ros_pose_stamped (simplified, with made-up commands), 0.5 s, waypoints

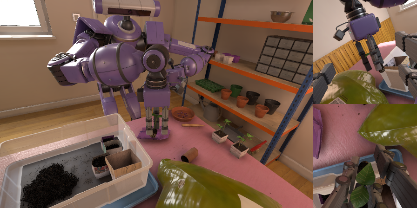R 686 -121 208, 3 6 -100, 88 -47 0, 21. L 558 13 299, 67 -74 5, -72 -66 -22, 103. Camera 1076 -383 569, -73 47 -49, 52 85 6
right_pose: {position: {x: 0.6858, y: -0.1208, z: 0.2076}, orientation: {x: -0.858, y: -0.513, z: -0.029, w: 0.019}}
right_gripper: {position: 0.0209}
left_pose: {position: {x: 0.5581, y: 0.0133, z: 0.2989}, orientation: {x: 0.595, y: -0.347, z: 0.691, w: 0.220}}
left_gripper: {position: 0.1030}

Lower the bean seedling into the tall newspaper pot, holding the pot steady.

right_pose: {position: {x: 0.6983, y: -0.2472, z: 0.1947}, orientation: {x: -0.750, y: -0.662, z: 0.000, w: 0.003}}
right_gripper: {position: 0.0198}
left_pose: {position: {x: 0.5885, y: -0.1769, z: 0.2479}, orientation: {x: 0.753, y: -0.128, z: 0.639, w: 0.090}}
